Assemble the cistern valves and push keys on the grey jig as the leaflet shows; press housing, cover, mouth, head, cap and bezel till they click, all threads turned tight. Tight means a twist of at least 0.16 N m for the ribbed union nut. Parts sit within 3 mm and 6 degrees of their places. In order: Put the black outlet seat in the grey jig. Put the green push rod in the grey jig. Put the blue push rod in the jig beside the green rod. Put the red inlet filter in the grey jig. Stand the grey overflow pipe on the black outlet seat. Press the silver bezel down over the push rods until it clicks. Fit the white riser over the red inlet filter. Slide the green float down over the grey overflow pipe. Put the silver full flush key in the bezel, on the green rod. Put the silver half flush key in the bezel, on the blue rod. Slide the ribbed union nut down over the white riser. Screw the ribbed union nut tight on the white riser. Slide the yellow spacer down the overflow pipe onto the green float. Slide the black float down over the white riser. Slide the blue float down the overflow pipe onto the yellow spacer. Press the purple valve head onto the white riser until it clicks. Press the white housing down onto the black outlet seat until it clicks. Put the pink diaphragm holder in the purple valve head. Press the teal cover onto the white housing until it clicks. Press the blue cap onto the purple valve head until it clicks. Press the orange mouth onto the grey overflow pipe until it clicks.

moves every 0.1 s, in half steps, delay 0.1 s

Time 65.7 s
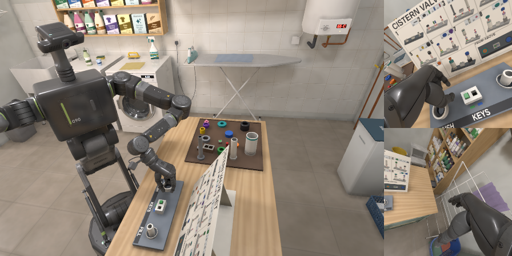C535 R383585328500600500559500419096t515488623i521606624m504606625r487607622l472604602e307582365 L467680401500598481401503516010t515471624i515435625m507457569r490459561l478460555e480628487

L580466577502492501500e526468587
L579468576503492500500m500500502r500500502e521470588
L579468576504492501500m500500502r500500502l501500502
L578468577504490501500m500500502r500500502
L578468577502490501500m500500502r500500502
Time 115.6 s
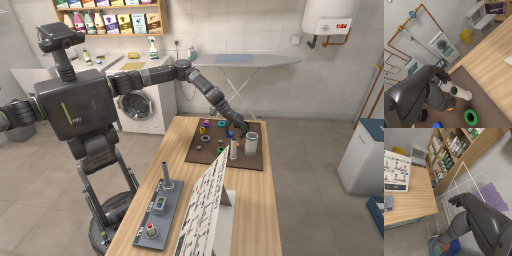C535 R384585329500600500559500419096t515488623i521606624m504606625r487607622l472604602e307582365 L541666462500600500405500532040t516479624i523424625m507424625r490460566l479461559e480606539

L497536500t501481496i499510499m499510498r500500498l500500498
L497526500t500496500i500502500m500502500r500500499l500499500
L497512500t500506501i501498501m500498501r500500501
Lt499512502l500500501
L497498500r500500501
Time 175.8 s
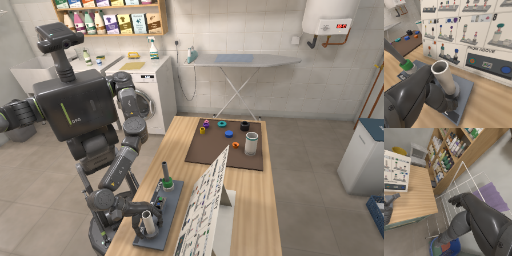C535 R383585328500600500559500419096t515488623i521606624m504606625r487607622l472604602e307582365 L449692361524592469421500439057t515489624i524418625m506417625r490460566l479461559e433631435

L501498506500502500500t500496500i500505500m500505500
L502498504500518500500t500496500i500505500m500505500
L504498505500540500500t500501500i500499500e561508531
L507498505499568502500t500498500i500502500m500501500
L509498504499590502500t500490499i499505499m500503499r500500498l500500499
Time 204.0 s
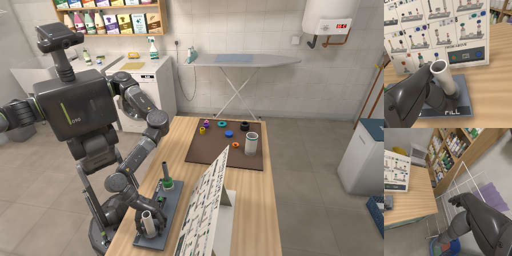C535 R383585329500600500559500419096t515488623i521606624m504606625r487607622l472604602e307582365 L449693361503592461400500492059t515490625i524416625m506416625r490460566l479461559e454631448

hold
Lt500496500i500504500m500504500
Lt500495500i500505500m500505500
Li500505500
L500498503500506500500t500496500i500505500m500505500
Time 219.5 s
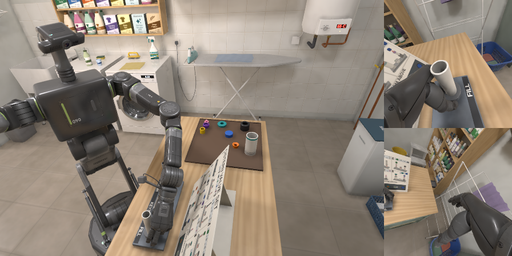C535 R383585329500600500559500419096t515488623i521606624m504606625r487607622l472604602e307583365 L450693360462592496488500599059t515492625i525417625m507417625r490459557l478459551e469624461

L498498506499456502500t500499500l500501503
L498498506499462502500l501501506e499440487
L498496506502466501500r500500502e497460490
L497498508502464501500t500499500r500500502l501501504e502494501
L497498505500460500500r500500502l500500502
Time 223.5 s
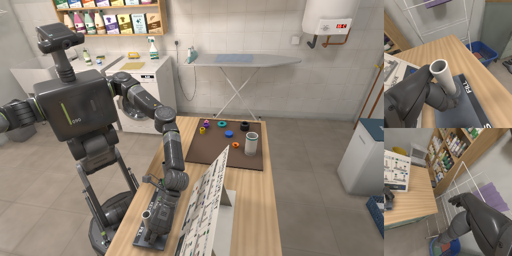C535 R383585328500600500559500419096t515488623i521606624m504606625r487607622l472604602e307583365 L450693360462592507517500599047t520487625i524425625m506425625r490457556l478459551e461631454

hold
L500498503500500500500t491481496i500506499l500499500
hold
hold
Lt490481496m501505499
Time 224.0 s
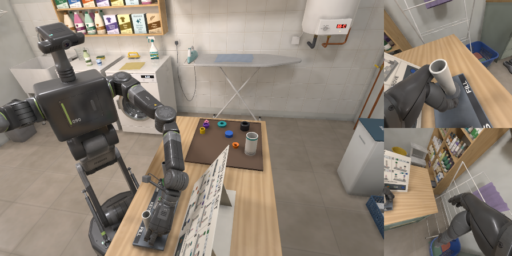C535 R383585329500600500559500419096t515488623i521606624m504606625r487607622l472604602e307583365 L450693360462592506516500599048t519487625i524424625m505424625r490457556l478458551e462631455

Lt494485498i500504500m501504500
L500496503t497494500i500502500m500501500
Lt500501500i500499500m500499500
L499496502502504501500t500501500i500499500m500499500
L500494503t500501500i500498500m500498500
L503478507500500500500t500501500i500497500m500497500
L509458511500496500500t499504500i500494500m500494500r500500501l500501501
L532446530500490500500t498505500i500492500m500492500r500503503l501502503
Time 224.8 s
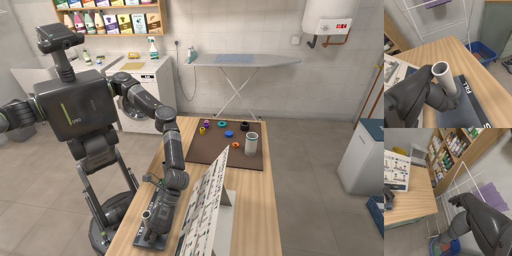C535 R383586328500600500559500419096t515488623i521606624m504606625r487607622l472604602e307583365 L451689360462592507517500599055t519490625i524420625m505421625r490457556l478458551e463629456

L557442551500484500500t497503500m501494500r500502506l501503504
L573446569500480500500t497500500r500500504l501501505e568460583
L575448578500482500500r500500503l500501503e562460586
L568458588500482500500r500500502e555466595
L560462592500482500500r500500502l500500502e547472602
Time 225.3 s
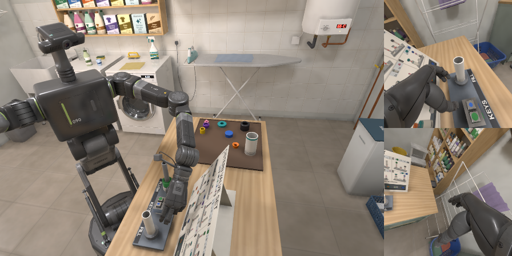C535 R383585329500600500559500419096t515488623i521606624m504606625r487607622l472604602e307583365 L467677376462593501501500600063t516493625i524414625m506415625r490459562l478461557e479619476

L548470601500482500500t499500500r500500502e541472605
L541476605500482500500r500500502l501500502
L532484611502484501500i499500500r500500502
L525490613502484501500r500500502
L519496614502486501500r500501501l500500501
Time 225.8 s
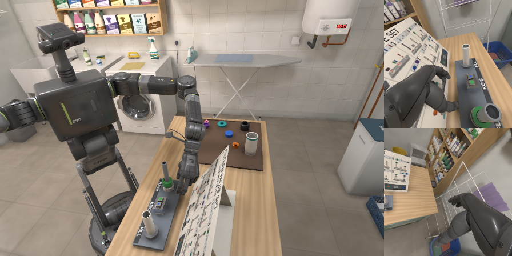C535 R383585329500600500559500419096t515488623i521606624m504606625r487607622l472604602e307583365 L477672402463593495486500599063t515493625i524414625m506415625r490459565l479461559e486614506

L516498615500486500500r500501501
L514502615500486500500
L515502614500486500500
L516504615502488501500
L518504613502488501500
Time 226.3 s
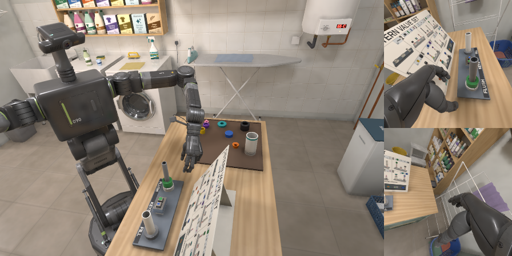C535 R383585329500600500559500419096t515488623i521606624m504606625r487607622l472604602e307583365 L481673431464593490473500596063t515493625i523414625m506415625r490460566l479461560e482612535

L518504613502488501500
L518504613500488500500
L519504612500490500500
L522504611500490500500
Re500500500 L526504612502488501500e440490577
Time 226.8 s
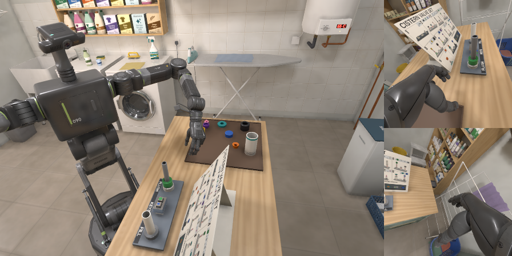C535 R383585329500600500559500419096t515488623i521606624m504606625r487607622l472604602e307583365 L486674459465593486464500593063t515493625i523414625m506415625r490460566l479461560e469608559

L526506612502488501500
L527506610500490500500
L529506611501490498500
L530506610501490498500
L530506610502488501500
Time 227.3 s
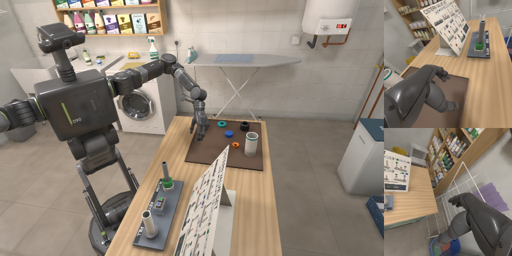C535 R383585329500600500559500419096t515488623i521606624m504606625r487607622l472604602e307583365 L494676488467593483455500589063t515493625i523414625m506415625r490460566l479461560e454606574

L531508608502488501500
L531510608500488500500e455514529
L531514605500488500500e461518524
L530516600500488500500
L525518579503488500500
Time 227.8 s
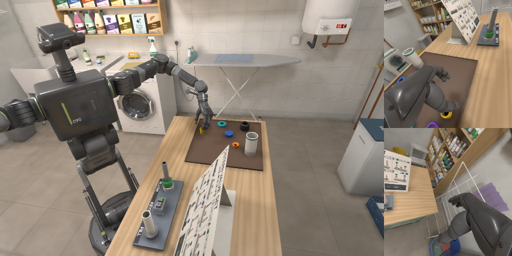C535 R383585329500600500559500419096t515488623i521606624m504606625r487607622l472604602e307583365 L502679515469593479445500584063t515493625i523414625m506415625r490460566l479461560e442609581

L518520554503490500500
L509514529
L503506510500498500500
hold
hold
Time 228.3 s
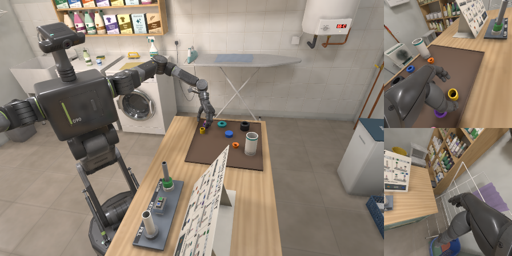C535 R383585329500600500559500419096t515488623i521606624m504606625r487607622l472604602e307583365 L504683522470593478441500581063t515493625i523414625m506415625r490460566l479461560e441610582

hold
hold
L498498496
L499498494
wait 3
L498512499t500496500i500505500m500505500
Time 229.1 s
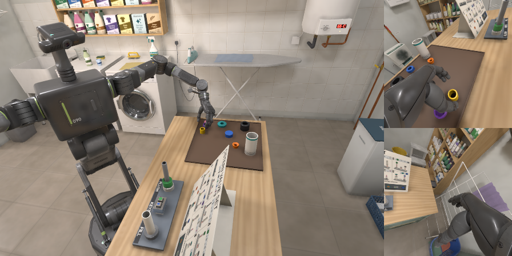C535 R383585329500600500559500419096t515488623i521606624m504606625r487607622l472604602e307583365 L504683522470593478441500581063t515493625i523414625m506415625r490460566l479461560e441610582

L498526499t500491500
L498538499t500490500i500505500m500505500
L500542500t500496499i500505500m500505500
L501538498t500497499i500505500m500505500
L500528497i500501500m500501500
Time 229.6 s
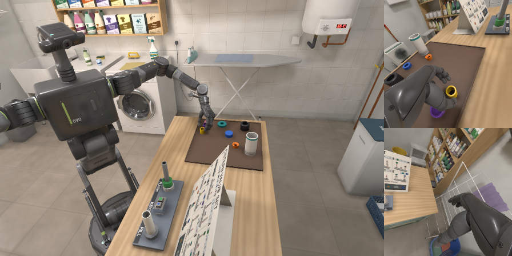C535 R383585329500600500559500419096t515488623i521606624m504606625r487607622l472604602e307583365 L504692522470593478442500581046t515484624i523422625m506423625r490460566l479461560e444614580

L498514499t500492500i500503500m500503500r500500498l500500498
L498504499t500500501i500501500m500501500r499500500l501500500
Lt500494500i500505500m500504500r500500499l500500499
Lt500503500i501500500m500500501r500500501l500500501
Lm500499500
Lt500496500i500504500m500504500
Lt500496500m500505500
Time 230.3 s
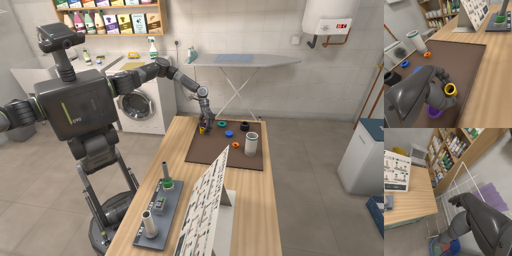C535 R383585329500600500559500419096t515488623i521606624m504606625r487607622l472604602e307583365 L504694522470593478441500581041t515481624i524425625m506425625r490460566l478461560e444614580

Lt500495500i500505500m500505500
Lt500496500i500505500m500505500
Li500505500m500505500
Lt500496500i500505500m500505500
L498488496t500501500i500500499m500505500
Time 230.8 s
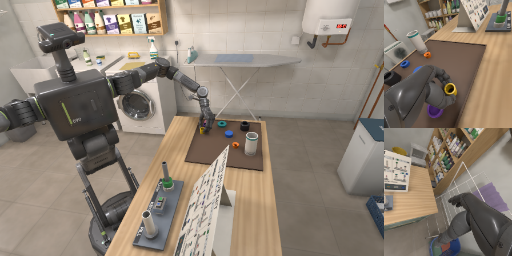C535 R383585329500600500559500419096t515488623i521606624m504606625r487607622l472604602e307583365 L504694522470593478441500581027t515475625i524433626m506433625r490460566l478461560e444614580

L494468491t500495499i500502499m500501499
L486450471t501488497i499505499m500503498r500500498l501499498
L476440444t501483496i499507499m500505498r500500497
L467438422t501488497m500505498l501500497
L464440413t501488497i499508498m500506498r500500497l501500497
